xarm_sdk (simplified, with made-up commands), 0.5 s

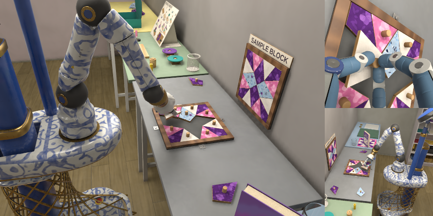R 449 26 77, 44 57 -69, 90 -24 37, 9, tips 0 -15 146, 7 4 143, -12 7 147. Base. Camera 166 -861 685, 23 81 -55, 97 -26 2
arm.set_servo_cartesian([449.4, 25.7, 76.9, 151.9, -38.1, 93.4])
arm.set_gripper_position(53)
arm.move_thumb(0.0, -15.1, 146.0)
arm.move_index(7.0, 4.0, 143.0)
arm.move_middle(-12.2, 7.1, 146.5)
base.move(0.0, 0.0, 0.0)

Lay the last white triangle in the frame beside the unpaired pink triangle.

arm.set_servo_cartesian([440.4, 37.3, 54.3, 152.5, -38.3, 93.5])
arm.set_gripper_position(0)
arm.move_thumb(0.0, -9.5, 143.3)
arm.move_index(6.7, 3.9, 142.8)
arm.move_middle(-7.8, 0.9, 143.4)
